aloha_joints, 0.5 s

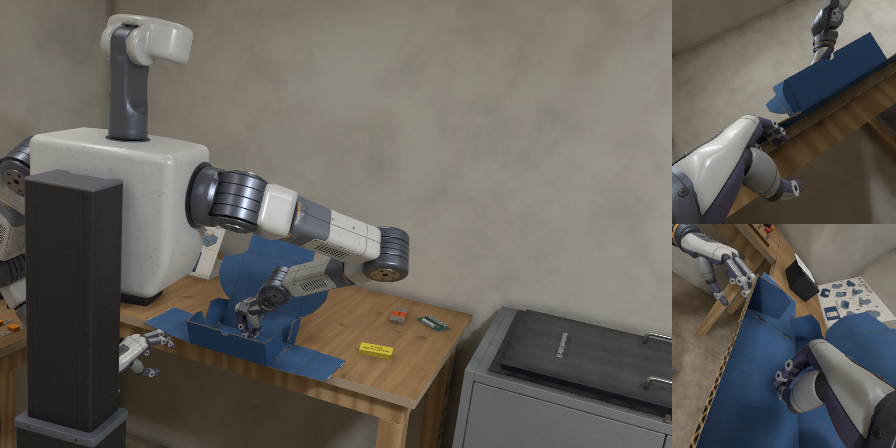R joints 62 50 -106 110 25 -26 28, 452 -116 867, 21 -1 -98, 43 90 8, 0, tips 12 40 121, 24 44 124, 6 50 126, -10 42 60, -22 40 55. L joints 25 33 -111 78 85 82 -36, 376 87 796, 78 -41 -46, -41 21 -89, 60, tips 15 -9 124, 24 -84 125, 6 -84 125, -9 -40 65, -21 -39 59. Torso joints 819. Base. Camera -1101 -704 1630, 94 24 -26, 27 -96 10
[0.445, 0.577, -1.946, 1.355, 1.481, 1.427, -0.633, 0.62, 0.015, -0.009, 0.124, 0.024, -0.084, 0.125, 0.006, -0.084, 0.125, -0.009, -0.040, 0.065, -0.021, -0.039, 0.059, 1.084, 0.876, -1.854, 1.926, 0.432, -0.446, 0.484, 0.00, 0.012, 0.040, 0.121, 0.024, 0.044, 0.124, 0.006, 0.050, 0.126, -0.010, 0.042, 0.060, -0.022, 0.040, 0.055, 0.819, 0.000, 0.000, 0.000]

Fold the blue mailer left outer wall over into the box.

[0.548, 0.676, -1.974, 1.521, 1.461, 1.339, -0.650, 0.62, 0.015, -0.010, 0.125, 0.024, -0.084, 0.125, 0.007, -0.085, 0.125, -0.009, -0.040, 0.065, -0.021, -0.039, 0.059, 1.072, 0.873, -1.857, 1.915, 0.424, -0.442, 0.485, 0.00, 0.013, 0.041, 0.121, 0.026, 0.051, 0.126, 0.006, 0.048, 0.125, -0.010, 0.042, 0.060, -0.021, 0.040, 0.054, 0.819, 0.000, 0.000, 0.000]
